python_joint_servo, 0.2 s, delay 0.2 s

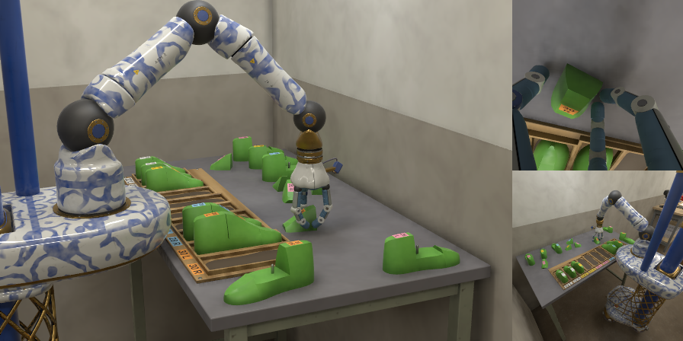R joints -21 50 -29 96 34 43 76, 559 -2 875, 1 0 -100, -19 -98 -1, 48, tips 0 -72 146, 10 6 146, -11 6 146. Torso joints 589. Base. Camera -112 -1463 1456, 33 90 -27, 94 -35 -2
arm.servo_j([-0.360, 0.872, -0.513, 1.672, 0.592, 0.748, 1.324])
arm.gripper.move(0.048)
arm.move_thumb(0.000, -0.072, 0.146)
arm.move_index(0.010, 0.006, 0.146)
arm.move_middle(-0.011, 0.006, 0.146)
torso.move(0.589)
base.move(0.000, 0.000, 0.000)

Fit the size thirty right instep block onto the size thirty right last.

arm.servo_j([-0.354, 0.889, -0.502, 1.670, 0.600, 0.733, 1.321])
arm.move_thumb(0.000, -0.072, 0.147)
arm.move_index(0.010, 0.005, 0.146)
arm.move_middle(-0.010, 0.006, 0.146)
